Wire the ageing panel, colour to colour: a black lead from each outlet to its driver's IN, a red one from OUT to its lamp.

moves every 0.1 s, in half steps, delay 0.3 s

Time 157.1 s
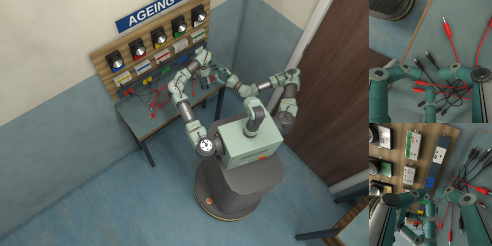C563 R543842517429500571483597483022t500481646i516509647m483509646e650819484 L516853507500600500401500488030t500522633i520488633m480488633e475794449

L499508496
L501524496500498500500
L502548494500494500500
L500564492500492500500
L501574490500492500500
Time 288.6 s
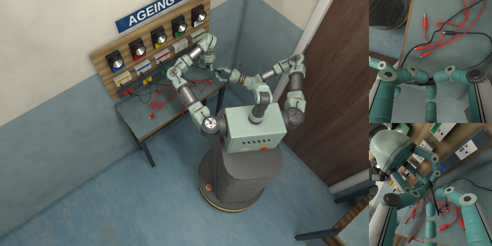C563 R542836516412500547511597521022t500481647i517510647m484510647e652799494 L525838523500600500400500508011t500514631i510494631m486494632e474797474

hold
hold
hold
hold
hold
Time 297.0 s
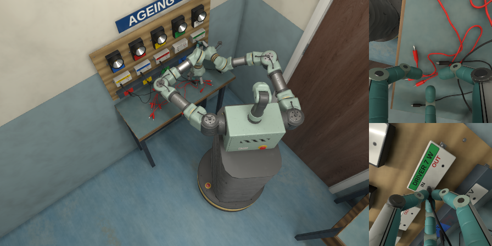C563 R511822559441507580504600494005t500488647i510505646m492504647e609791494 L507853509500600500401500512030t500523632i520488633m480489632e455808464

R483500526i477483481m524483480
R485502522
R491500516t500521488i474486481m526485480
R498500506 L497500501
R505498497
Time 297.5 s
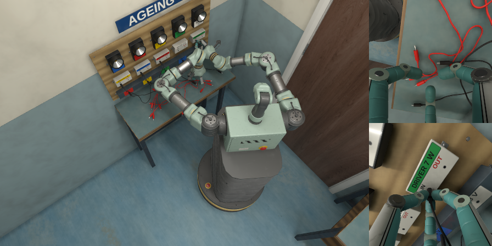C563 R510822561441507580504600495005t500488646i510505646m492504646e607792494 L508853508500600501401500512030t500523632i520488633m480489632e455808464

R506498495
hold
hold
hold
hold
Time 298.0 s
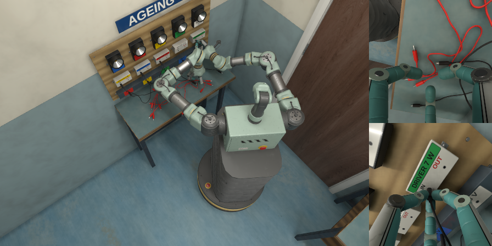C563 R510821561441507580504600495005t500488646i510505646m492505646e608792494 L507853509500600500401500512030t500523632i520488633m480489632e455808463

R501498496
R504498495
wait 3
Rt500511494i486492491m514492491
Rt500499500i499500500m501500500
Rt500499500i501501500m499501500
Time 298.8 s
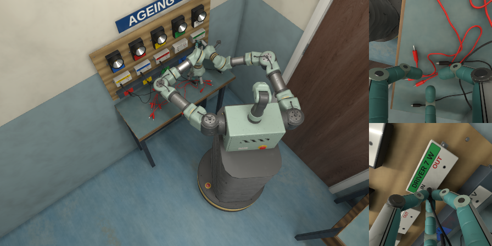C563 R510822560441507580504600495006t500488647i510505646m492505647e608792494 L507853509500600500401500512030t500523632i520488633m480489632e455808463

Rt500498500i502501500m498501500
Rt500497499i503502499m497502499
Rt500496499i504502499m494503499
Ri503502500
Rt500499500
hold
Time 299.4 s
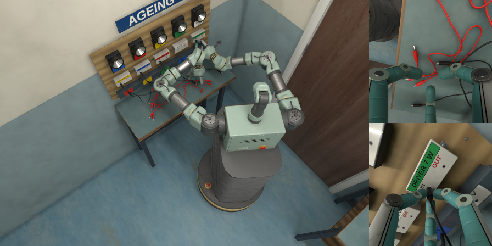C563 R510822560441507580504600494015t500483646i514507646m488507646e608792494 L507853509500600500401500512030t500523632i520488633m480489632e455808463

hold
R504496495t500501500
R507496490
R515496478t500499500i501501500m499501500
R528496463
R545498445e546488506
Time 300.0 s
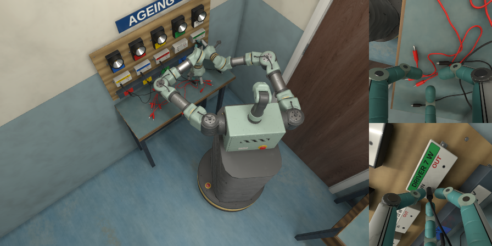C563 R510822560441507580504600494019t500482646i515508646m485509646e608792494 L507853509500600500401500512030t500523632i520488633m480489632e455808463

R560500431
R577506428503498499500
R594514435505494497500
R611524453510492495500 L508498502
R627536471513488493500e620516498 L518500510
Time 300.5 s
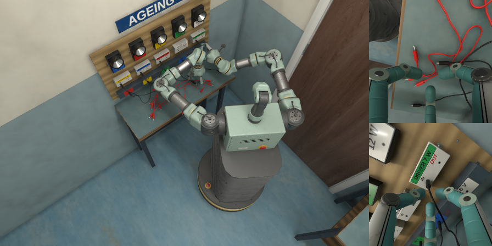C563 R520822549441507580504600495021t500481646i516509646m484510646e619790495 L507853509500600500401500512030t500523632i520488633m480489632e455808463

R637544484515486492500e633522489 L538504525
R641548492516484490500e638522481 L562510543
R644550495516486490500e637528472 L586516560
R644548495516486490500 L606522575
R636548494515486492500e632544453 L618526583
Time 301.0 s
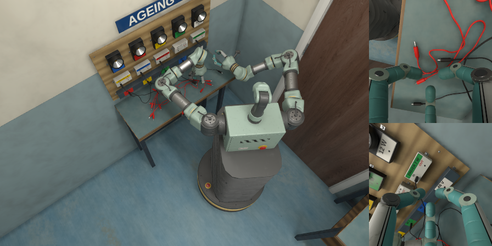C563 R545830542435503576510599504022t500481646i516509646m484510646e645793495 L512854512500600500401500512030t500523632i520488633m480489632e460808468

R623542495513486492500e623544449 L626526588
R600534496511488493500e598544453 L620524584
R572522497508492494500 L610522577
R543514497 L588520561
R518504497503498499500e521524486 L562514543
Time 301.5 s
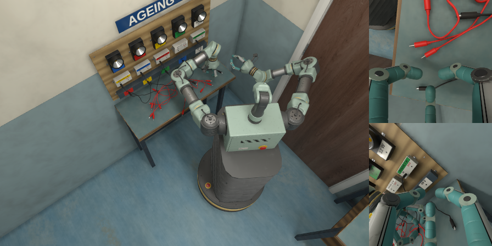C563 R571839541428501570515598514022t500481646i516509646m484510646e668800487 L534859528500600499401500512030t500523632i520488633m480489632e479810480

Re511518493 L534506525
R499496497
hold
L501496498
hold
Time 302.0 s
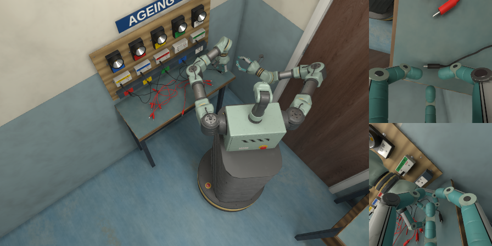C563 R579842541426500568516597518022t500481646i516509646m484510646e679805481 L550863540500600500401500512030t500523632i520488633m480489632e502810488

hold
hold
R497496497
R494496498 L495498496
R492496498
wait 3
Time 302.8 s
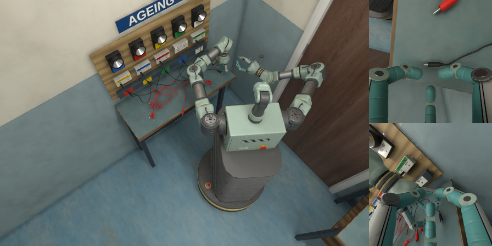C563 R579842541426500568516597518022t500481646i516509646m484510646e679805481 L550863540500600500401500512030t500523632i520488633m480489632e502810488

L499506497
L499518496
L499538496
L497548495
L497550495
L499542496
